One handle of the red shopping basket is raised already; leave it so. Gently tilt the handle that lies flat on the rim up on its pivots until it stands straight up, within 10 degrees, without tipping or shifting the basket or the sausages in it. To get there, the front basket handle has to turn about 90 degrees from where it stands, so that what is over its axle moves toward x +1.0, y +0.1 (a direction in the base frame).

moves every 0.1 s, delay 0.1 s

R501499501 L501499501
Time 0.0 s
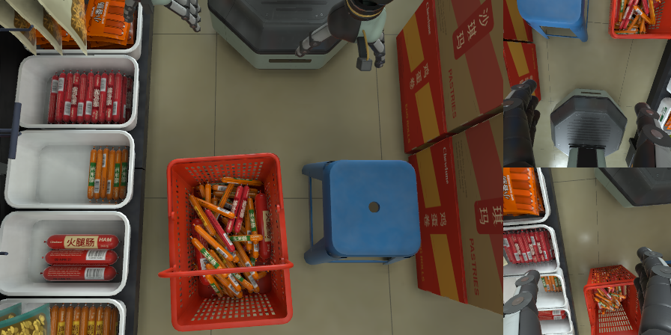C580 R452687368500600500600500499126t500425645i523574647m500574647r477574647e419591432 L542668337500600500400500501126t500576645i523426647m500426647r477426647e581607419

R502499498500502500500t500503500i500496500m500496500r500496500
R504499494499504499500t500507500i500493500m500493500r500493500
R506500488498508499500t500510500i500491500m500491500r500491500
R509500482498512498500t500510500i500490500m500490500r500490500
R512500477498516498500t500509499i500490499m500490499r500490499
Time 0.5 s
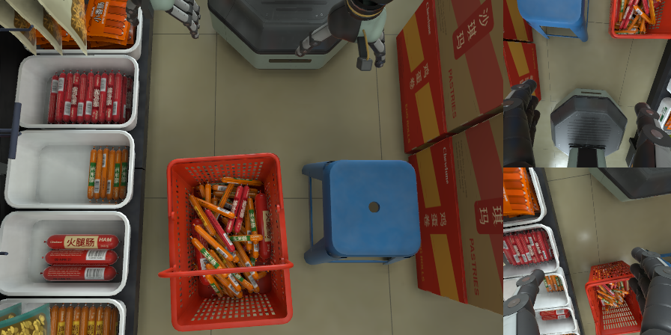C580 R454687364502600499600498490114t500433646i523565647m500565647r477565647e421592431 L542668337500600500400500501126t500576645i523426647m500426647r477426647e581607419

R513500475497517498500t500507499i500489499m500489499r500489499
R513501474496518498500t500506500i500490500m500490500r500490500
R513501474496518497500t500506500i500490500m500490500r500490500
R513501474496519497500t500507500i500489500m500489500r500489500
R511500474496518497500t500509500i500488500m500488500r500488500
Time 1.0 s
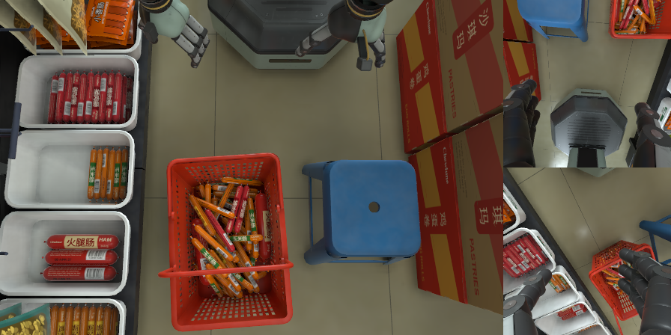C580 R460688350505600492591492459088t500443645i523549647m500549647r477549647e429596425 L542668337500600500400500501126t500576645i523426647m500426647r477426647e581607419

R511500475496518497500t500510500i500488500m500488500r500488500
R512501475496518497500t500510500i500488500m500488500r500488500
R512501474495518497500t500510500i500488500m500488500r500488500
R511500474495518497500t500510500i500488500m500488500r500488500
R511500475495518497500t500509500i500495500m500495500r500495500
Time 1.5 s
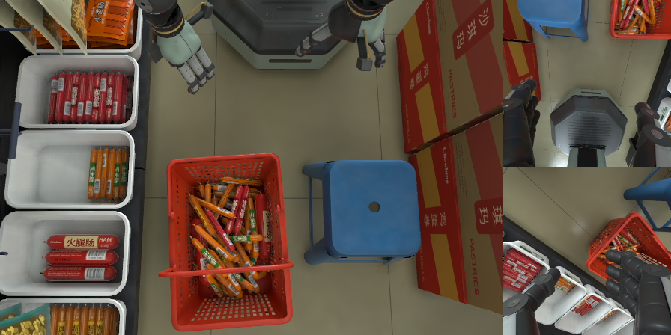C580 R466689335507598483571483432058t500455645i523531647m500531647r477531647e437600420 L542668337500600500400500501126t500576645i523426647m500426647r477426647e581607419

R511501476495518497500t500510500i500495500m500495500r500495500
R510501476495518497500t500511499
R510501476495517496500t500512499
R510500475495517496500t500504499i500497500m500497500r500497500
R510500475495518496500t500510498i500494499m500494499r500494499
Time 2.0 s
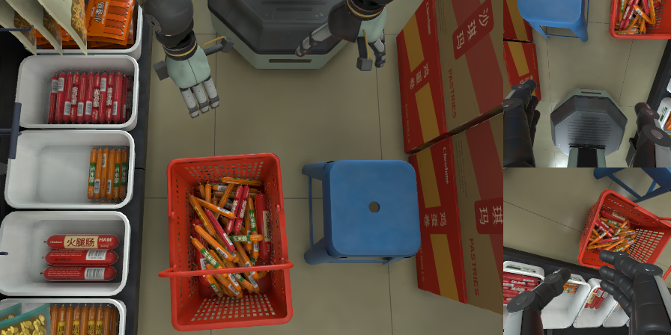C580 R472690321506596473544473414037t500470645i523524647m500524647r477524647e445602416 L542668337500600500400500501126t500576645i523426647m500426647r477426647e581607419

R510501477496518496500t500502500i500501500m500501500r500501500
R508501478496517497500t500502500i500501500m500501500r500501500
R507500480496514497500t500500501i500503500m500503500r500503500
R506500484496511497500
R505499489497509498500i500501500m500501500r500501500
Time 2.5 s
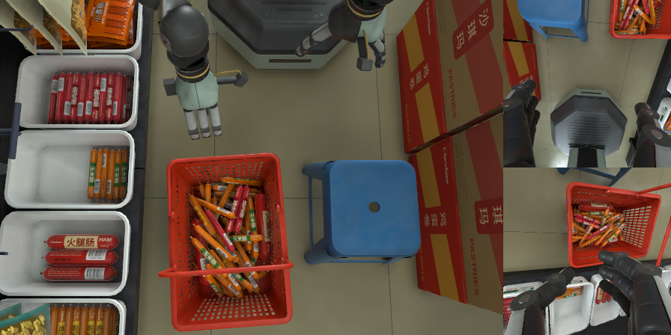C580 R476691309504594465514465407033t500473645i523524646m500524646r477524646e454602410 L542668337500600500400500501126t500576645i523426647m500426647r477426647e581607419

R504499493498506499500
R502499496499503500500
R501499499499501500500
hold
R500499501
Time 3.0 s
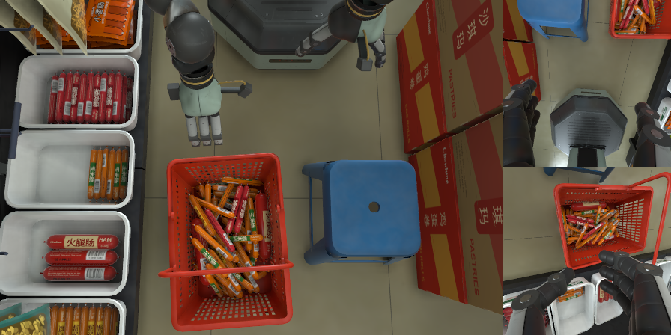C580 R477691306502593463506463407033t500474645i523524646m500524646r477524646e456602408 L542668337500600500400500501126t500576645i523426647m500426647r477426647e581607419

hold
hold
hold
R501498501
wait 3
R500500500 L500501500
R500504500e501505498 L500505500e499505499
